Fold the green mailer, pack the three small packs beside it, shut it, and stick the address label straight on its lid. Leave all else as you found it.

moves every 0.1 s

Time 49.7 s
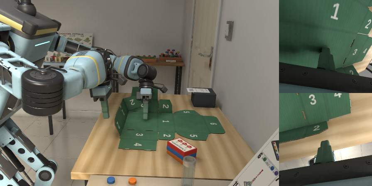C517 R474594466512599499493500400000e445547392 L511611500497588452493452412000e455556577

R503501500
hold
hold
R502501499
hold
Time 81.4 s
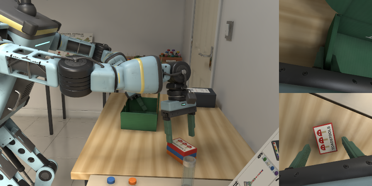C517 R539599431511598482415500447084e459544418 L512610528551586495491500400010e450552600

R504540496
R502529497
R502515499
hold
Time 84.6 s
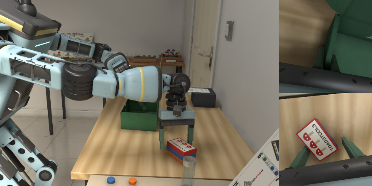C517 R536605433503598480401500487084e460546423 L512610528551586495491499400010e450552600

R501469500500498501500
R501481504500486501500
R500496508500474500500e496498484
R500508508500472500500
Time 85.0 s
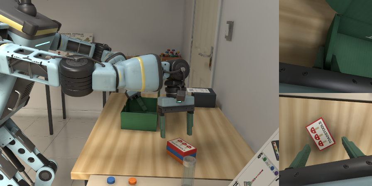C517 R536596434507598480406500467084e459543418 L512610528551586495491499400010e450552600

R501515506500476500500
R502530502500486501500
R503541498
R502533498
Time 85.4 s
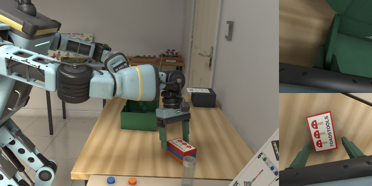C517 R536607435511598482416499446084e458548418 L512610528551586495491500400010e450552600

R502516498
hold
hold
hold
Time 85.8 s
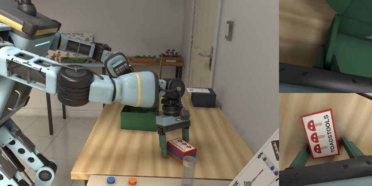C517 R536611435511598482415500447084e458550418 L512610528551586495491500400010e450552600

R509501488
R515501478
R511501483
hold
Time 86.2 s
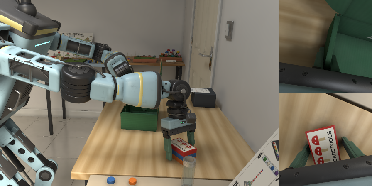C517 R540611429511598482415500447084e459549422 L512610528551586495491500400010e450552600

hold
hold
R501501499500500500465
hold
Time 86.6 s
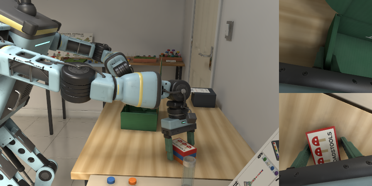C517 R540611429511598482415500447071e459549421 L512610528551586495491500400010e450552600

hold
hold
hold
hold
R501498501500500500491
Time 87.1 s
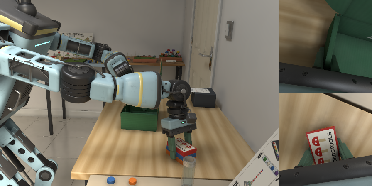C517 R540611429511598482415500447054e459549421 L512610528551586495491500400010e450552600

R501482502
R498465504
R488466507501494501500e494487473
R477479509501489501500e489494464
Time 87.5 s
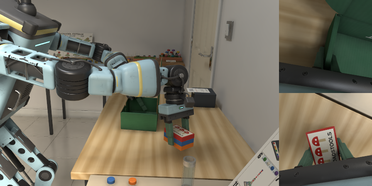C517 R536598431512598483419500442054e458545415 L512610528551586495491499400010e450552600

R472485510501487501500
R468485512501485502500
R461481515502481503500
R454478519502478503500
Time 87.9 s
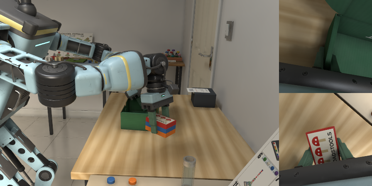C517 R520590437514598489436500423054e451544399 L512610528551586495491499400010e450552600

R451484528502477504500
R451494541502476505500e493500490
R465500552501478503500e505501508
R483500559501481500500e515502524
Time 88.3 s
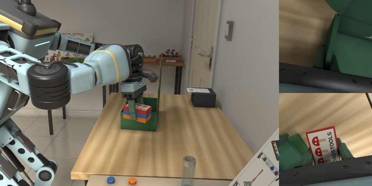C517 R502587456514599495465500406054e449544395 L512610528551586495491500400010e450552600

R496501563500483498500e521503537
R502501565499485497500e522501544
R504504562499487497500e519501546
R505508559500490497500e515503545
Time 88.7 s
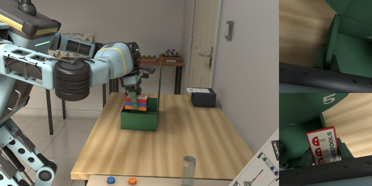C517 R503588484519598497486499401054e458545414 L512610528551586495491500400010e450552600

R507519546501494498500e509508537
R508531531e504514528
R507542515e499519516
R506549504e495522507
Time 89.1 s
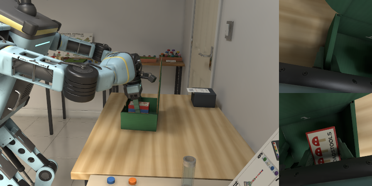C517 R505602496520598498489500401054e460550427 L512610528551586495491500400010e450552600

R505538499500500499500
R503522498
R502508499
R501503499
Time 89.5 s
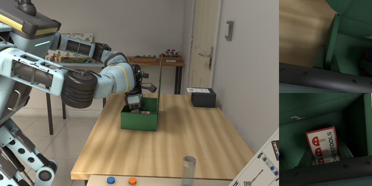C517 R506610495521598498489500401054e459555427 L512610528551586495491500400010e450552600

hold
hold
R501502500500500501520
hold
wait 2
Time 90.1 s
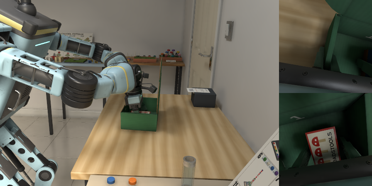C517 R506610495520598498489500401074e459555428 L512610528551586495491500400010e450552600

R500492500
R499469500
R498448500
R499438500500500501500e508468498
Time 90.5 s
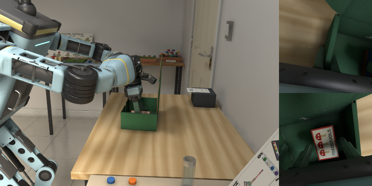C517 R505598495521598498490500401074e460550427 L512610528551586495491500400010e450552600

R501436500500500502500e508465501
R503433499500500503500e507464506
R504430499501500504500e505453505
R505431500e502442505
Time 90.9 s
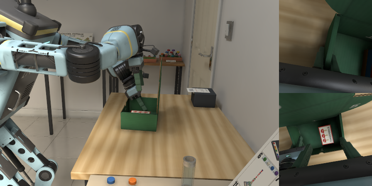C517 R505568495517599499490500401074e463533428 L512610528551586495491500400010e450552600

R511431499500500500500e500445511
R521435499499500495500e497457514
R532449499499500492500e497466518
R540476499499500494500
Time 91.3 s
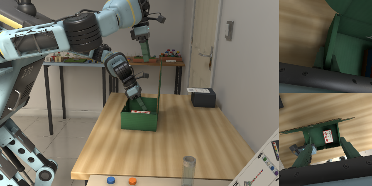C517 R513540495523597498490500401074e462512434 L512610528551586495491500400010e450552600

R538496498500500496500
R523504499500500498500
hold
hold
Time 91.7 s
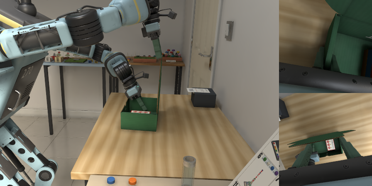C517 R523539494526597497490500401074e462511439 L512610528551586495491500400010e450552600

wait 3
R502502500
hold
hold
R502501500
hold
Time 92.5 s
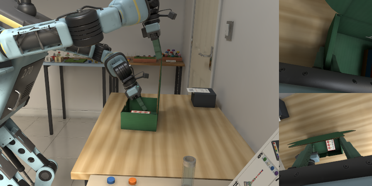C517 R523539494526597497490500401074e462511439 L512610528551586495491500400010e450552600

hold
R505508499
R508517498
R504517498
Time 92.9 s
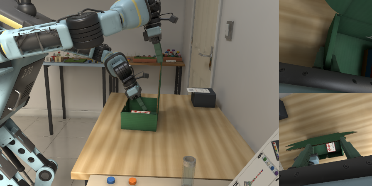C517 R525543494526596498490500401074e463513439 L512610528551586495491500400010e450552600

R496510500
R491511500
R489513500
R486516501
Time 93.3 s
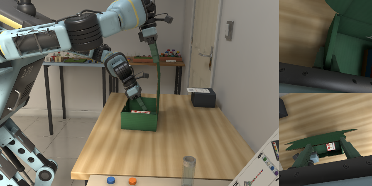C517 R520543495528596497490500401074e463514436 L512610528551586495491500400010e450552600

R483519501
R482526501
R483533501e501515487
R488535500
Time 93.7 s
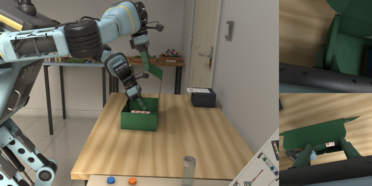C517 R512552496527596498490500401074e463518431 L512610528551586495491500400010e450552600

R492535500
R499537499
R507537498
R508526498
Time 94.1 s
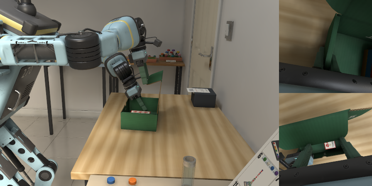C517 R511566496526597498490500401074e463526428 L512610528551586495491500400010e450552600

R504512499
hold
hold
L501501500500500500500
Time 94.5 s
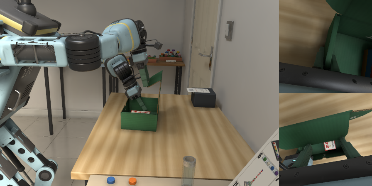C517 R512567495526596497490500401074e463528428 L512610528551586495491499400010e450552600

hold
hold
hold
L500500500500500500500
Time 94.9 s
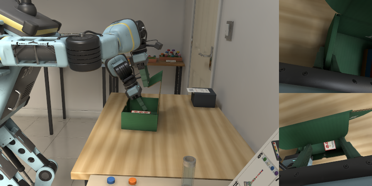C517 R512567495526597497490500401074e463528428 L512609528550586494490499401010e450552600

hold
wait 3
R501502500500500501476 L500500500500500500540
hold
hold
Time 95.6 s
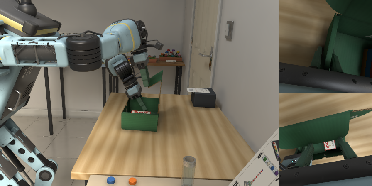C517 R512567495525597498490500401058e463528429 L512609528550586494490499401027e450551600

hold
hold
hold
R496491499 L499492500501499498500
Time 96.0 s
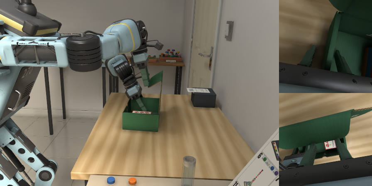C517 R512568495525597498490500401050e463528429 L512609528550586494490499401050e450551600

R487471498501500499500 L496475500501499497500
R484459494503498499500 L493460502500502499500
R489464489504492500500 L491452507500508503500e498473517
R498478483504484501500 L491452516500515508500e493469525
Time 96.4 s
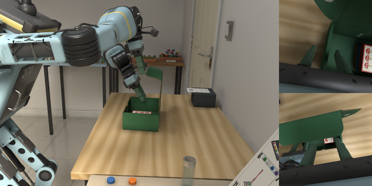C517 R507553493526596502495504400050e462522423 L509594530551586492485500401050e450544605

R505490479505476502500 L492456526499523513500
R508498477505471502500 L496460528499529514500
R508501476505470501500 L505463521501532512500
R508503475505470500500 L513466513502534510500
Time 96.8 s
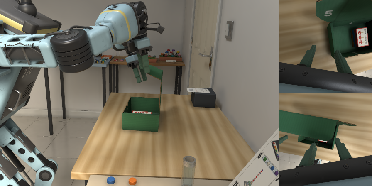C517 R509551483520596519535511407050e458525411 L508576540528593477448494415050e446533614

R510507477503468498500e493508482 L516469509503534508500
R512512479501467495500e494509486 L518472507503535505500
R513513481501466494500e495509489 L519479504502535502500
R512514480501466494500 L521487500500534499500
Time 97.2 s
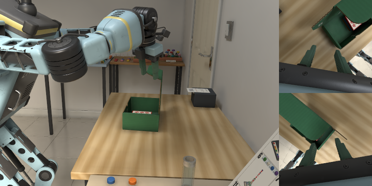C517 R514555473513594530575511435050e456529405 L516563543506596471413491452050e452527604

R512514480501466493500 L524495496497534495500
R512514481501467493500 L524501493495533493500
R511517484501469494500 L522507492495531493500
R509522491501476495500 L517514491497524494500
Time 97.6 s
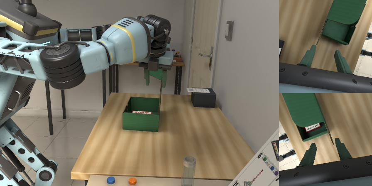C517 R520562465505593537598503479050e455533404 L526563540497593464400497500050e457526589

R505530503500488497500 L508527488499512496500
R502528510 L501528489
R500515507 L499516495e501504501
L500503500500499500500e500498501
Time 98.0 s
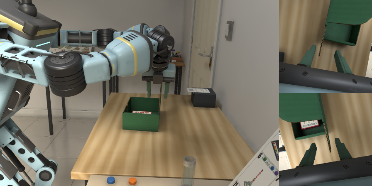C517 R521572467503593537599500490050e455539405 L528573536496593463401500511050e458530584

hold
hold
hold
hold
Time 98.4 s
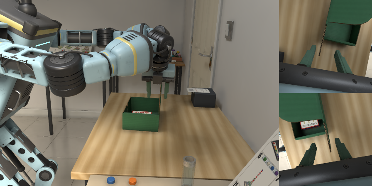C517 R521572467504593537599500489050e455538405 L528572536496593463401500510050e458530584

R499498500 L500499500
hold
R499499500 L500499500
hold
hold
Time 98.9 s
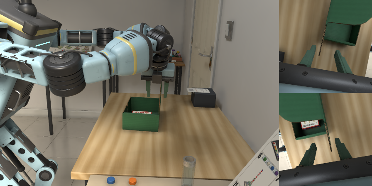C517 R521571467504593537599500489050e455538405 L528572536496593463401500510050e458530584

R502500500500500501460 L502500499500500501460
R504500499500500501460 L504500499500500501460
R505500499500500501460 L505500498500500501460
R505501499501500501468 L505501499500500502500
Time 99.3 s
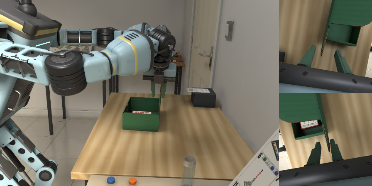C517 R522571467502593537599502489017e456538407 L529572536495593463401499510046e459529581

R505500499501500502500 L505500499500500502460
R504500499500501502500 L504500499501499501468
R500500501499507501500 L500500499501493500500
R496500501499514500500e495500489 L496500500501486500500
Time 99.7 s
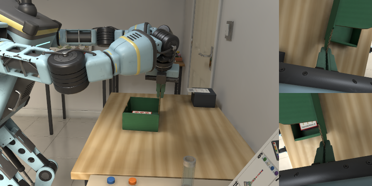C517 R523571466502593538599504485002e457538408 L530572535494593463400496506002e459528577

R493500502499517500500e493499485 L493500500500483500500
R492500503499519500500 L492500499500481500500
R491500504499524500500 L490500497500476500500
R490500506499529501500 L489500496500471500500
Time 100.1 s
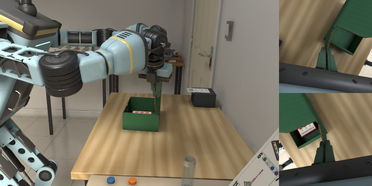C517 R520571467514593534590503456002e453538401 L527572535506593464403497476002e456531592

R489500508499531501500 L489499494501469500500e491499523
R490500509499530501500 L489499493501470500500e494493516
R492500509499530501500 L490500492500470500500
R493500511498531501500 L491500491500470500500
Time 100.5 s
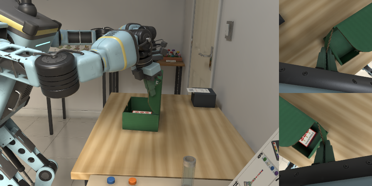C517 R516571471527593523560502420002e452538400 L522572533522594472424498435002e453530600

R494500512498531501500 L493499490501469500500
R495500512499530501500 L494499489501469500500
R497500512499530501500e510494520 L494499488500470500500
R498500512499530500500 L495500488500470500500
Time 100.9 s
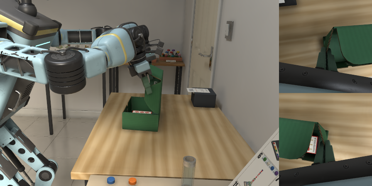C517 R514571476534594507517501401002e456536407 L519572528531594487462499407002e455528597

R499500513499530500500 L497500487500470499500
R496503511499525495500 L495503489499474494500e504496488
R489508508498516484500 L488508494498484484500
R482514506498509475500 L482513498497492475500
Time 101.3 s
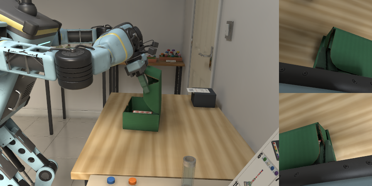C517 R511572480545589492481501402002e459537413 L516573524545589499498500400002e456527594

R480518504497503472500 L480517501497497471500
R482520502496500472500e495517494 L482519502498500471500
R484522500495497472500e495518497 L485520502499503472500
R486523499494496472500e496520499 L487521502500505472500e493523510
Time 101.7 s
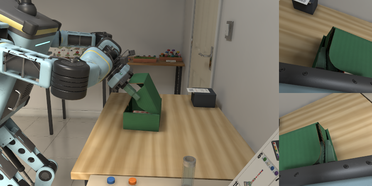C517 R503580481578561488481505402002e456545410 L508581525579561496498495400002e451537603

R489524498493494473500e496521502 L490522503502506472500e493524506
R491522498492494477500e496518504 L492520503504506475500e494525503
R495513499494496487500 L496511502503504486500
R498505500 L499503500
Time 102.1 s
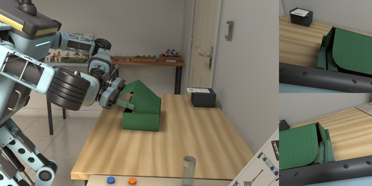C517 R499588481595531490489501401002e455552411 L504589527594531490489499401002e448547606

hold
hold
R500500500500500500500
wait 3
R500500500500500500500
hold
hold
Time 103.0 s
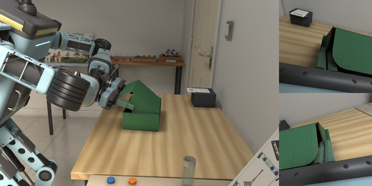C517 R499588480594531490489501401002e455552411 L504589527594532489489500401002e449546606

hold
R500500500500500500526
hold
hold
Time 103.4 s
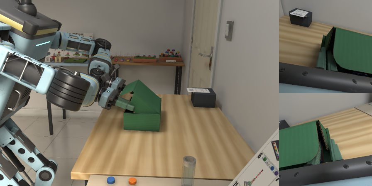C517 R499588480594531490489501401028e455552411 L504589526594532489489500401002e449546605

hold
R500500500
R490497501499499500500
R477493503
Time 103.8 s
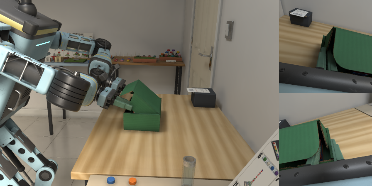C517 R496587481594531490490500401028e455552411 L504589526594532489489500401002e449546605

R475492490e497498492
R484491471e491491473
R498487469502500508500e487483464
R510483481505500520500e489475467
